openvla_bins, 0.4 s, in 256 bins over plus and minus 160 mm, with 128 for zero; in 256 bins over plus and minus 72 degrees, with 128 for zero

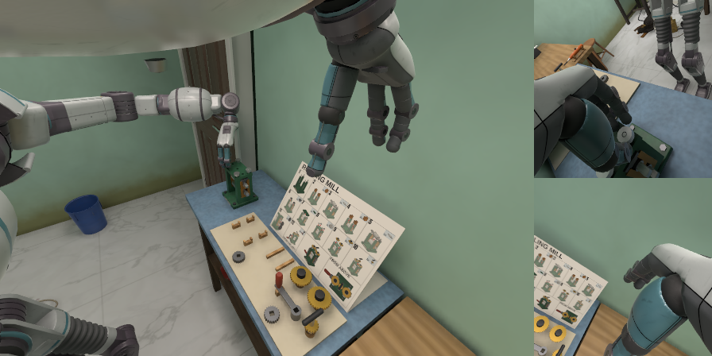R 123 -40 337, 1 83 55, 83 -32 45, 119, tips 21 -14 152, 30 130 154, 6 130 155. L -180 -76 1079, 1 84 55, 1 -55 84, 26, tips 17 -37 152, 33 -83 154, 9 -83 154. Camera 721, -1 -83 -56

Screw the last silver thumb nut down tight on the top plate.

128 128 128 128 128 128 255 128 128 128 128 128 128 128 128 128 127 127 129 128 65 86 48 130 130 129 128 128 128 128 128 128
